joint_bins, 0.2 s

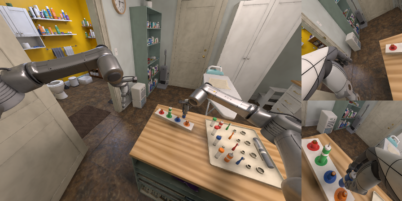R joints 52 61 -45 90 -132 71 -128, 706 -320 147, 1 0 -100, 97 -23 1, 17, tips 16 33 134, 26 67 136, 7 67 136, -11 46 60. L joints 89 53 -65 101 -113 84 -113, 639 93 337, 0 0 -100, -100 0 0, 104, tips 9 10 133, 25 -112 135, 6 -113 135, -11 -113 131. Torso joints 785. Base. Camera 145 -9 662, 82 -7 -57, -8 -100 0

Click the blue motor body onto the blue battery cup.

136 114 124 113 122 128 127 6 128 128 128 128 128 128 128 128 128 128 128 128 128 128 128 128 128 128 128 255 128 128 128 128 128 128 128 128 128 128 128 128 128 128 128 128
